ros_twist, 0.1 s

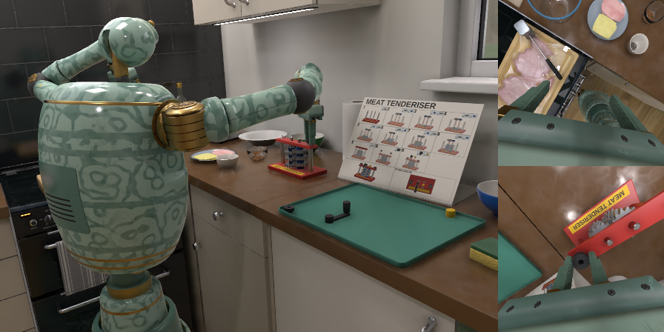R 615 -244 132, 0 0 -100, 63 78 0, 29. L 336 330 284, 29 0 -96, 0 -100 0, 110. Base. Camera -595 -968 446, 74 61 -27, 62 -78 -6

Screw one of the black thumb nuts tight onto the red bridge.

right_twist: {linear: {x: 0.000, y: 0.000, z: 0.000}, angular: {x: -0.03, y: 0.00, z: -2.00}}
right_gripper: {position: 0.019}
left_twist: {linear: {x: 0.000, y: 0.000, z: 0.000}, angular: {x: 0.00, y: 0.00, z: 0.00}}
left_gripper: {position: 0.110}
cmd_vel: {linear: {x: 0.000, y: 0.000}, angular: {z: 0.00}}
